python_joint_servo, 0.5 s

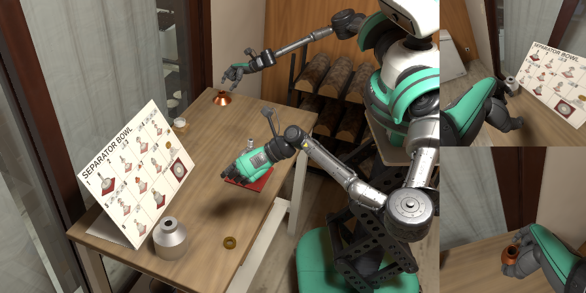R joints 42 74 -66 79 28 -19 120, 563 -515 895, 55 36 -75, 55 -84 0, 36, tips 15 11 125, 15 82 125, 6 44 74, -10 40 66, -22 39 59. L joints 45 65 -54 126 24 -68 120, 518 205 1035, 45 -45 -77, -71 -71 0, 34, tips 15 -13 124, 15 -80 125, 6 -44 74, -10 -40 66, -22 -39 60. Torso joints 336. Base. Camera 493 1097 1846, 5 -78 -63, -100 -6 -2
right.servo_j([0.734, 1.297, -1.159, 1.379, 0.489, -0.332, 2.094])
right.gripper.move(0.036)
right.move_thumb(0.015, 0.011, 0.125)
right.move_index(0.015, 0.082, 0.125)
right.move_middle(0.006, 0.044, 0.074)
right.move_ring(-0.010, 0.040, 0.066)
right.move_little(-0.022, 0.039, 0.059)
left.servo_j([0.792, 1.136, -0.949, 2.194, 0.419, -1.195, 2.102])
left.gripper.move(0.034)
left.move_thumb(0.015, -0.013, 0.124)
left.move_index(0.015, -0.080, 0.125)
left.move_middle(0.006, -0.044, 0.074)
left.move_ring(-0.010, -0.040, 0.066)
left.move_little(-0.022, -0.039, 0.060)
torso.move(0.336)
base.move(0.000, 0.000, 0.000)

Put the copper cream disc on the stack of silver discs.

right.servo_j([0.698, 1.230, -1.106, 1.273, 0.423, -0.378, 2.175])
right.gripper.move(0.037)
right.move_thumb(0.016, 0.012, 0.124)
right.move_little(-0.021, 0.040, 0.059)
left.move_thumb(0.015, -0.014, 0.124)
left.move_ring(-0.010, -0.040, 0.065)
left.move_little(-0.021, -0.039, 0.060)
